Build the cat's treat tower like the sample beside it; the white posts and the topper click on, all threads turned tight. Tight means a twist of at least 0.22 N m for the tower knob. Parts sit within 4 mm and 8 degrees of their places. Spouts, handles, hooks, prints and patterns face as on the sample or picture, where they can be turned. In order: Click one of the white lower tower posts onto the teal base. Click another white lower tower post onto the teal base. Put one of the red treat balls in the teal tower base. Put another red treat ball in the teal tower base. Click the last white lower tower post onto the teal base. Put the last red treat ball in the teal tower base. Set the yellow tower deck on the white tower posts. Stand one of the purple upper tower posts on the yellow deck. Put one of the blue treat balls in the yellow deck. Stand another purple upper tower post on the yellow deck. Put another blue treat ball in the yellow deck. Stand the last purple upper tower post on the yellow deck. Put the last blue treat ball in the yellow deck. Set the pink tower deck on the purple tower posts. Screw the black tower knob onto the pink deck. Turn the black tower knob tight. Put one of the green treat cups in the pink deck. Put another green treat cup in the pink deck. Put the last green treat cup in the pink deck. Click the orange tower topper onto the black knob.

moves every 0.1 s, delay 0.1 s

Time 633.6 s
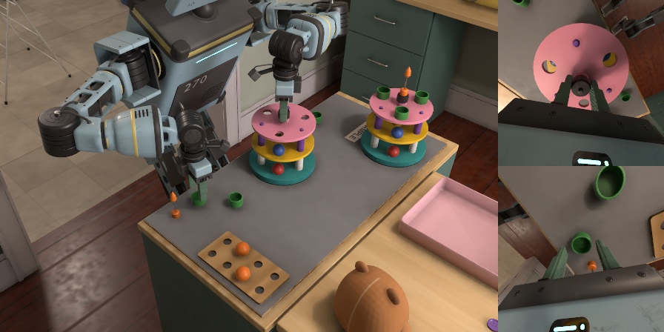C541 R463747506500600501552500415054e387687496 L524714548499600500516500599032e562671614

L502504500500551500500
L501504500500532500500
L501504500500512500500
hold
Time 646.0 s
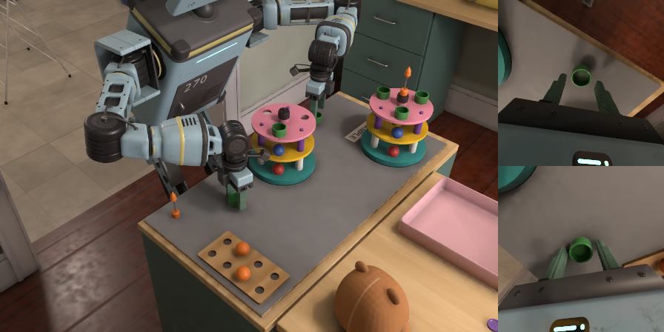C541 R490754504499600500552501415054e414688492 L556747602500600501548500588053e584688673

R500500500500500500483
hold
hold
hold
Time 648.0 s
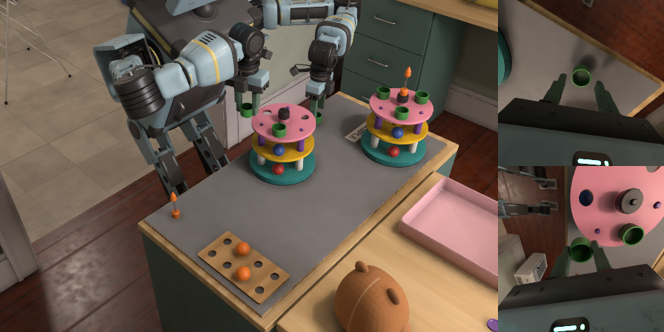C541 R501707550499600500592501460038e442662502 L556747602500600501548500588053e584688673

R534503531500488500500
R524513522500490500500
R513518511500493499500
R505513503500496499500
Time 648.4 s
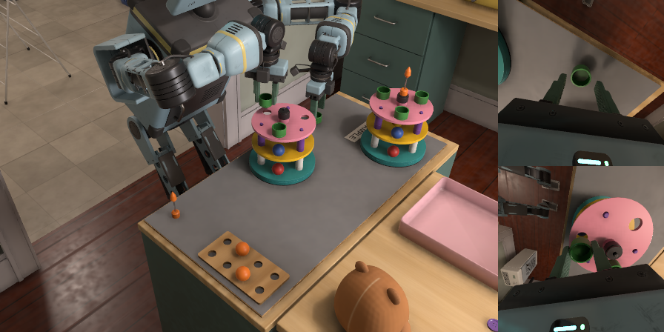C541 R511710559499600499597501474038e454662508 L556747602500600501548500588053e584688673

R501505500
hold
hold
R500503500
R500506500
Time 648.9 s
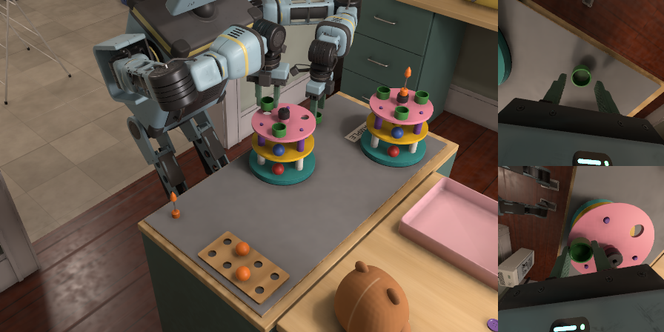C541 R512712560499600499597500476038e455664508 L556747602500600501548500588053e584688673

R500507500
R500507499
R500507499
R500506500
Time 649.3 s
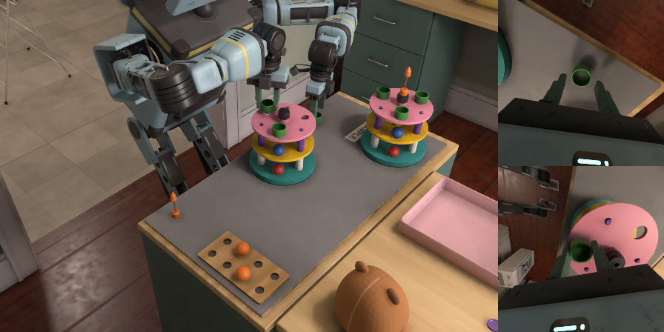C541 R512715560499600499597500476038e456665508 L556747602500600501548500588053e584688673

R500504500
hold
hold
L500506500
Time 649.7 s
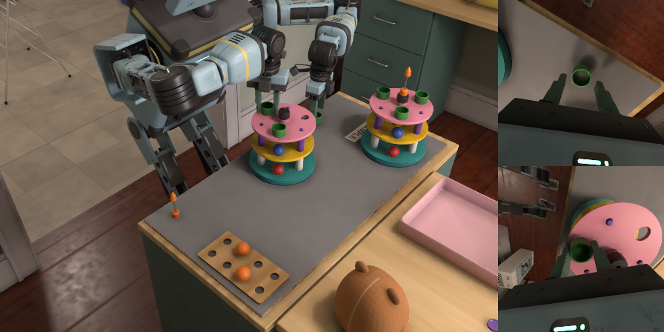C541 R512716559500600499597500476038e456666507 L556747602500600501548500588053e584688673

L500511500
L500514500
L500513500
L500510500
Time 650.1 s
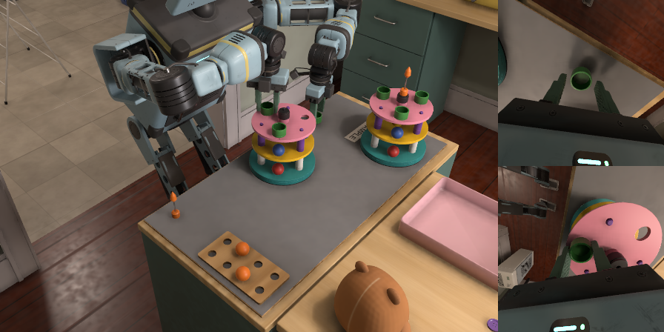C541 R512716559499600499597500476038e456666507 L556751602500600501548499588053e584690673

L500507500
hold
hold
R500500500500500500516 L500500500500500500483
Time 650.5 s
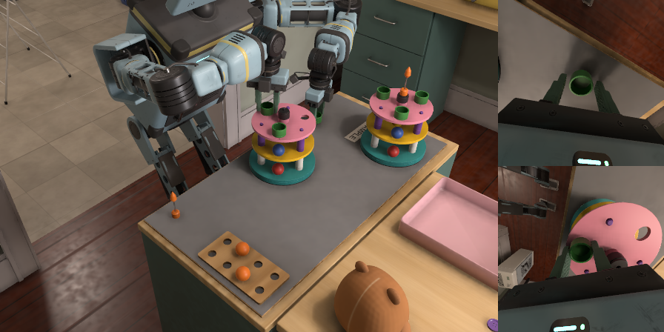C541 R512716559499600499597500476038e456666507 L556754602500600501548499588053e584692672

hold
hold
hold
R500498500 L500497499
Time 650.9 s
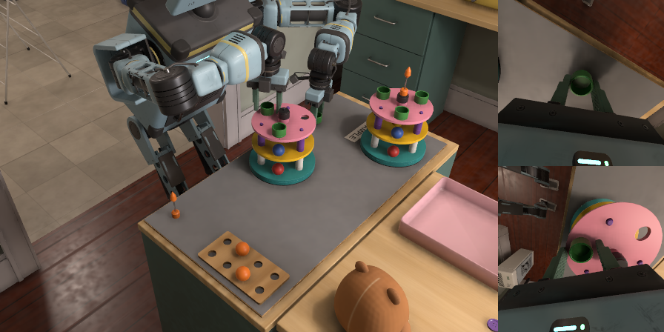C541 R512716559499600499597500476054e456666507 L556754602500600501548499588038e584692672

R499489500 L500485498
R498479497501499500486 L499471496
R490479485502497500500e481494491 L496459491
R481486472504495499500e467501482 L494453484
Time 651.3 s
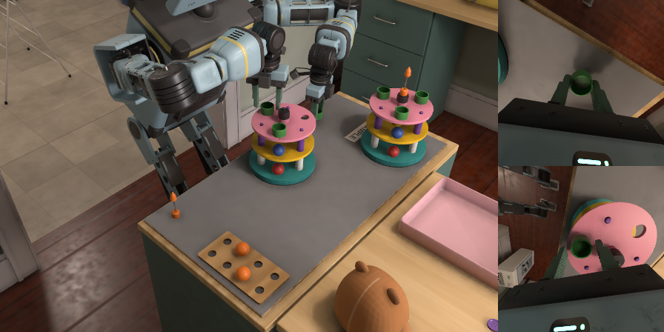C541 R512712559500600500597500477046e455664508 L556748601500600500548500588038e584689672

R475493464506494499500e458509477 L492453476
R473499461507493499500e455516477 L491456472
R473503460506493499500e455518480 L490459468
R472505460506493500500e456519484 L490462465
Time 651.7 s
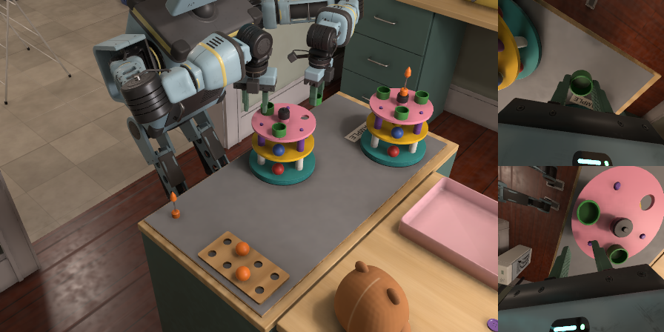C541 R502708545501600508599500485040e438667499 L552728592500600501548500587038e583680662

R472507461506494500500e456517488 L488465462
R472509461506494500500 L487469460
R471509461506493500500 L486472457e483480459
R471510462506493500500 L486477455
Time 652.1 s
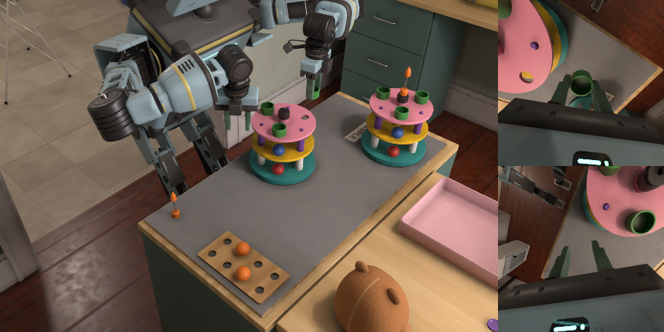C541 R490711528500598517600501495040e419675493 L547712576499600501548500587038e578671644

R471512463506493500500 L486488455
R471514463506493500500 L487500458
R471515463506493501500 L491511471
R471516464506494501500 L495518485
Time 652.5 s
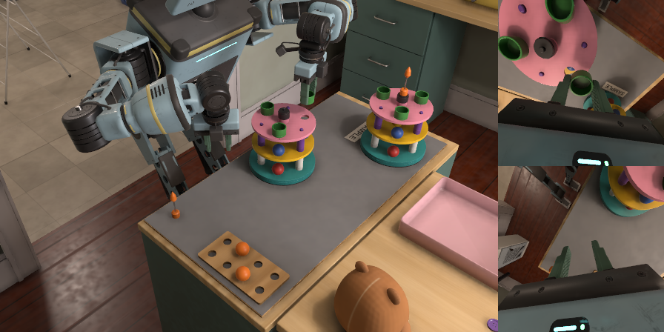C541 R478716512498596527600500505040e404682493 L541706557499600501548499587038e569667626

R471518466506494501500 L499514495
R471520468506493501500
R471524470506493501500e485507503
R471527472505493501500 Le500498501
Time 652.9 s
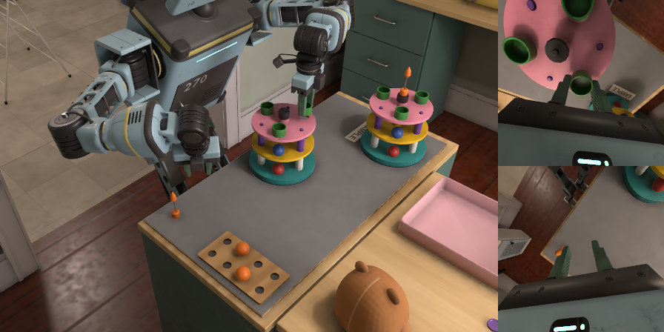C541 R465724497494593536599500515040e394687494 L540711553499600501548500587038e568670622

R472531479505493501500
R475534487505494502500 L500499500
R482532496504495502500
R490524503503496501500
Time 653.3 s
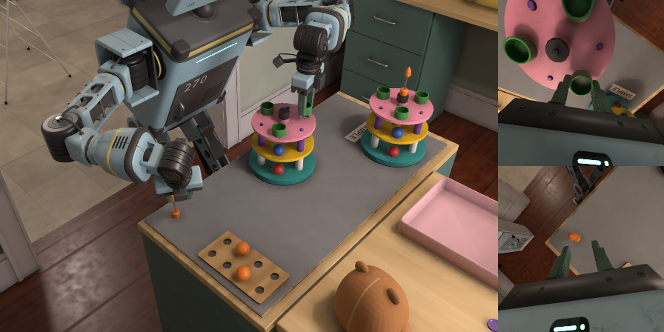C541 R453737488489589543597500525040e389691495 L540711553500600500548500587038e568669623

R496513504
hold
hold
hold
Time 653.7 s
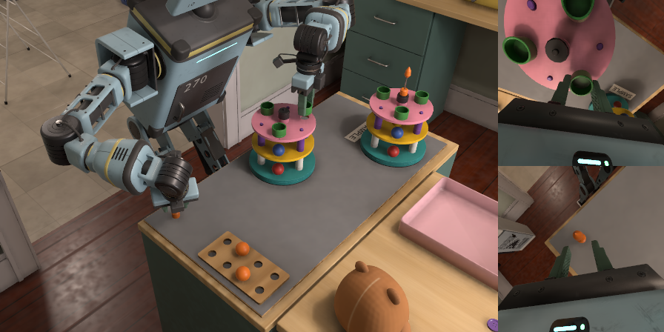C541 R450743489487588545596500528040e388693496 L540711553500600500548500587038e568669623

L501501499500501499500
L501502499
L501503500499500499500
L501503500
L501503500
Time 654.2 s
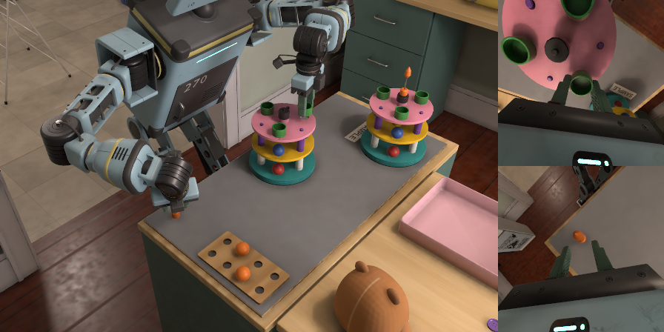C541 R450743488487588545596500528040e388693496 L540712552501600500549500587038e568669623

L500503500
L500504500
L500505500
L500506500
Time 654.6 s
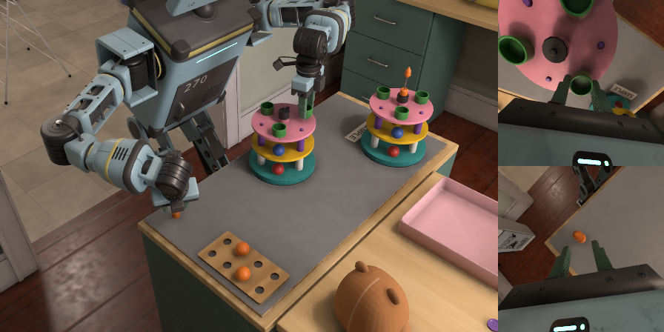C541 R450743489487588545596500528040e388693496 L541714552501600500549500587038e569670623

L500506500500500499500
L500504500
hold
hold
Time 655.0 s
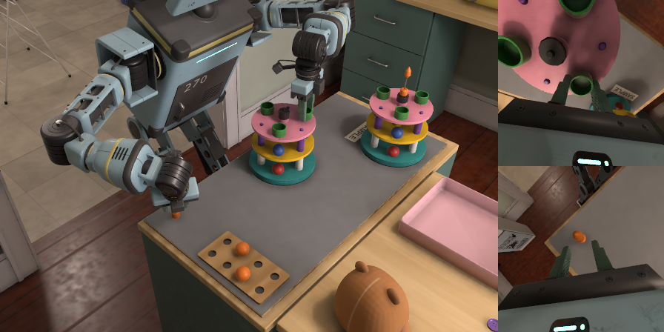C541 R450743489487588545596500528040e388693496 L541716552502600500549499587038e569671623

R500506503
R499511505
R498513506
R498513506
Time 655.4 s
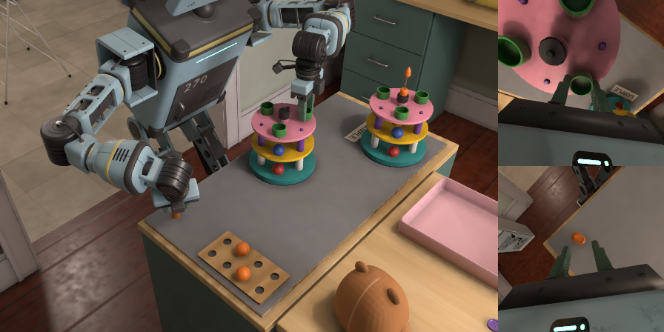C541 R450746490487588545596500528040e387694496 L541716552502600500549499587038e569671623

R498513507
R498513507
R498512506
R498512506
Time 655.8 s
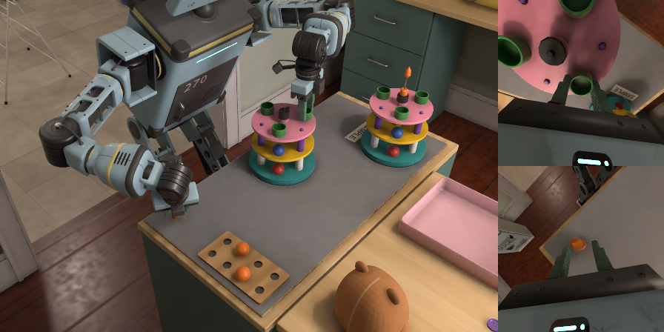C541 R450751493487588545596500528040e386695496 L541716552502600500549499587038e569671623

R499509505
R499506503
hold
R500501501
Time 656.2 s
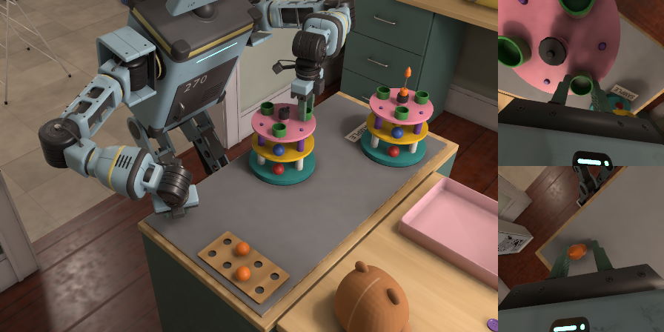C541 R449755495487588545596500528040e385696497 L541716552502600500549499587038e569671623

R500500500500499500460 L500501500500500500516
hold
hold
hold
